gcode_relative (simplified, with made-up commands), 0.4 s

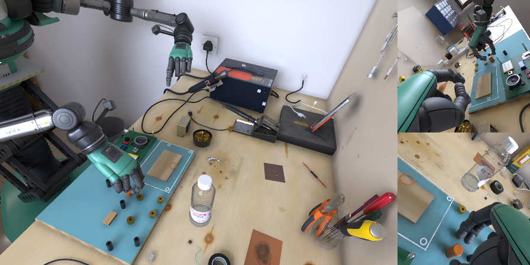R 635 -116 54, 0 -1 -100, 100 5 0, 30, tips 15 24 124, 23 69 125, 7 69 125, -10 40 66, -22 40 60. L 577 248 169, 14 -33 -93, -34 87 -36, 0, tips 32 -78 95, 29 -110 121, 6 -41 64, -10 -37 59, -22 -37 54. Base. Camera 926 -399 558, -27 72 -64, 91 41 7

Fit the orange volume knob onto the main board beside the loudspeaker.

T1 G91 G1 X-0.1 Y0.1 Z-6.1 A0.0 B0.0 C0.0 S28.3
T1 M100 (thumb) -0.1 2.0 0.0
T1 M100 (index) 0.0 -2.6 0.0
T1 M100 (middle) 0.0 -2.9 -0.2
